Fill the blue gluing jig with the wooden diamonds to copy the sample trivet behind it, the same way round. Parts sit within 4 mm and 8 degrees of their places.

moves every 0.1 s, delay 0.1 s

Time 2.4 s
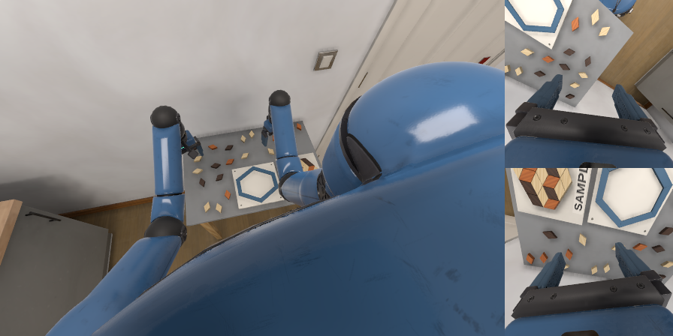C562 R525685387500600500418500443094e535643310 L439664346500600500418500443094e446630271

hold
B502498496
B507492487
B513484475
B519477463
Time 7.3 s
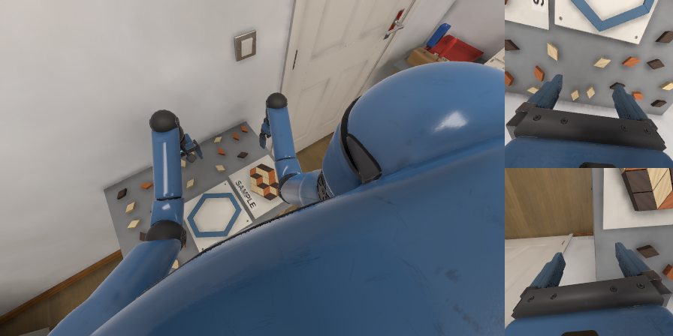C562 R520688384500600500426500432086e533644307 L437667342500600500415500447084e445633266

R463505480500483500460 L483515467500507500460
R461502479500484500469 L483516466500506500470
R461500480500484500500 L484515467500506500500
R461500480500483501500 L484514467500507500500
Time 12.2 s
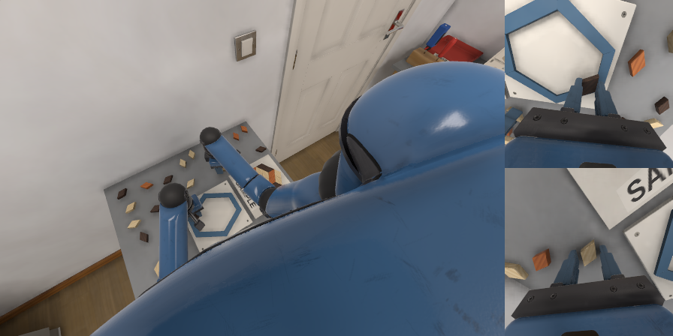C562 R464697355500600500507500400040e519645297 L446689297500600500416500446026e450649220

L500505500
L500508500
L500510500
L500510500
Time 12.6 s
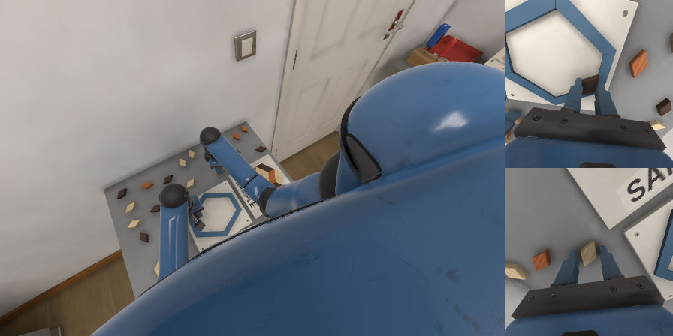C562 R464697355500600500507500400040e519645297 L446691297500600500416500446026e450650219

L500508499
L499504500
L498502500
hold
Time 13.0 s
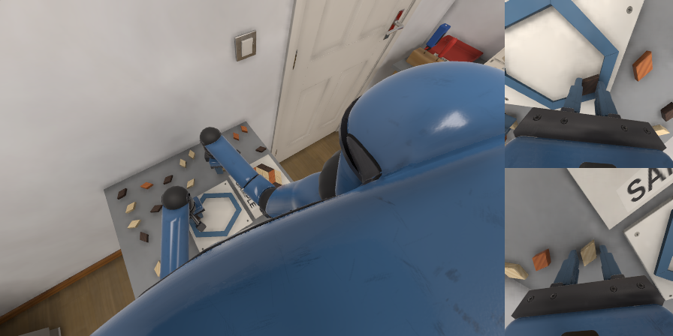C562 R464697355500600500507500400040e519645297 L445694297500600500416500446026e450650219

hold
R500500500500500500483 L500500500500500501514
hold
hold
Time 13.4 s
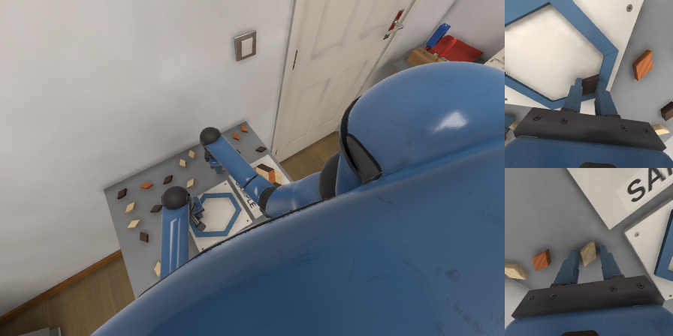C562 R464698355500600500507500400033e519645297 L445694297500600500416500446029e450650219

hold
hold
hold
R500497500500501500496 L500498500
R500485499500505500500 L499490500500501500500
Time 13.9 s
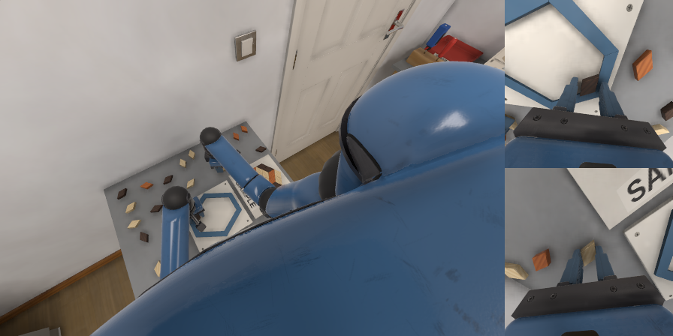C562 R464697355500600500507500400026e519645297 L445694297500600500416500446040e450650219

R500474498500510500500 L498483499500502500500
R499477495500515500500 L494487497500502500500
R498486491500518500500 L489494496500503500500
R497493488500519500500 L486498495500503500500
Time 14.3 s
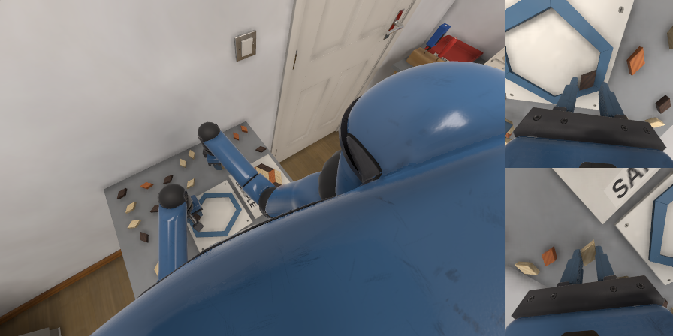C562 R464688353500600500485500401026e519645297 L442689296500600500414500449040e450650219

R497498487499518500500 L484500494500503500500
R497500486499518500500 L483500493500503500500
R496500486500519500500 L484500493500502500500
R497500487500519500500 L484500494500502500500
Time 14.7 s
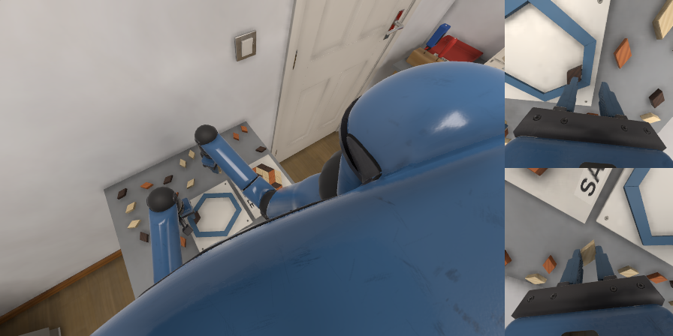C562 R463688348500600500461500408026e520646294 L436689294500600500412500452040e450650217

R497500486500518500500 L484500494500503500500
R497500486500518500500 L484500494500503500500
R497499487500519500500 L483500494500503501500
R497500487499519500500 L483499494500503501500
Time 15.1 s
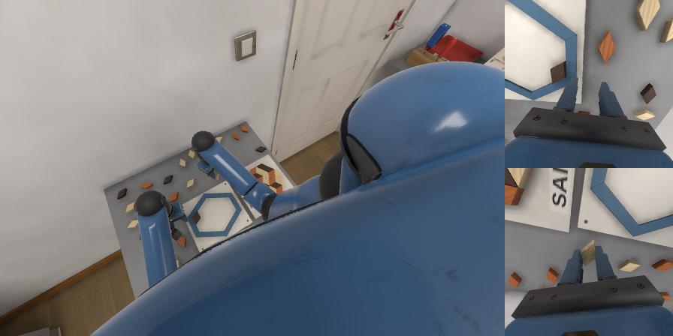C562 R461688341500600500434500425026e521647291 L428689291500600500410500457040e450650216

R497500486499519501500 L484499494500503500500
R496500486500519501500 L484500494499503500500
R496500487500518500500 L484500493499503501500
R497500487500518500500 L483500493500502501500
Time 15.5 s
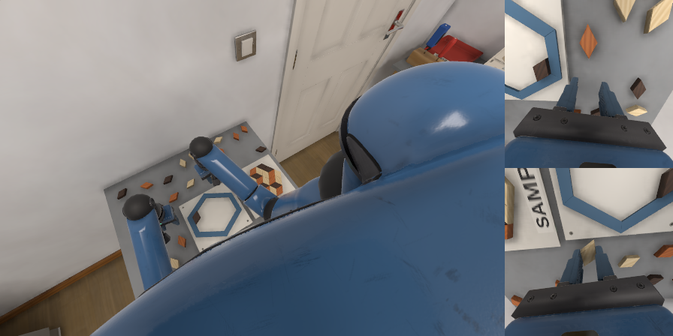C562 R460688336500600500417500444026e522647289 L422689288500600500408500461040e450650216

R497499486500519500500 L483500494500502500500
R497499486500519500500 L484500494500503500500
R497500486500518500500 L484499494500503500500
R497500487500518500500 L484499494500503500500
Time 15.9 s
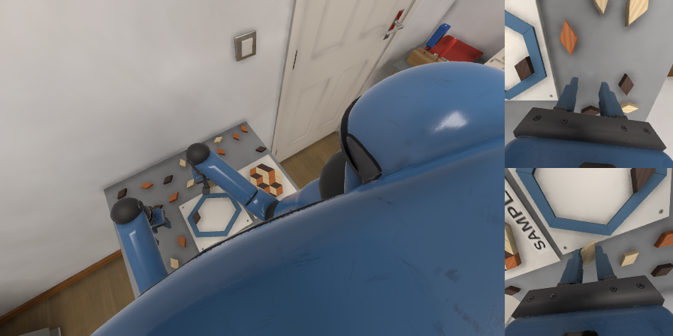C562 R458688330500600500405500470026e523648286 L414689286500600500407500464040e449650217

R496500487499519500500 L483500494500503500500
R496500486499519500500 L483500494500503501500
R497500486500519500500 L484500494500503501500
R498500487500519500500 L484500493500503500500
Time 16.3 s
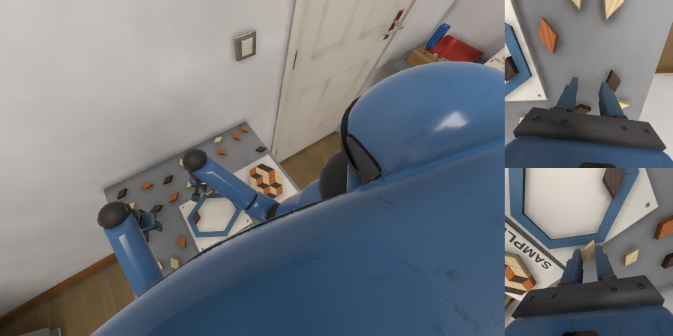C562 R457688323500600500400500502026e524648285 L406689283500600500405500469040e449650218

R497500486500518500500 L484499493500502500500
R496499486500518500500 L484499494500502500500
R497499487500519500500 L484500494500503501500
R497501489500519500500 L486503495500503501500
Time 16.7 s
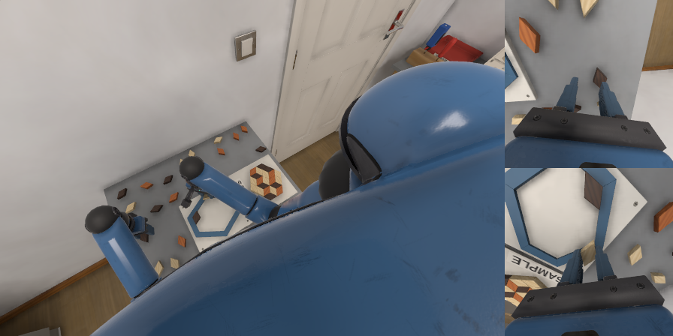C562 R455688318500600500404500527026e525648283 L400689280500600500404501472040e447649219

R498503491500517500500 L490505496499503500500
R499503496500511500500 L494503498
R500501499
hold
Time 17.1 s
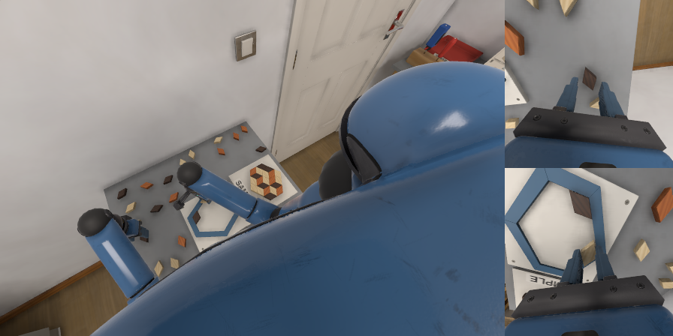C562 R455689315500600500412500547026e525648282 L396690279500600500403500476040e446649220

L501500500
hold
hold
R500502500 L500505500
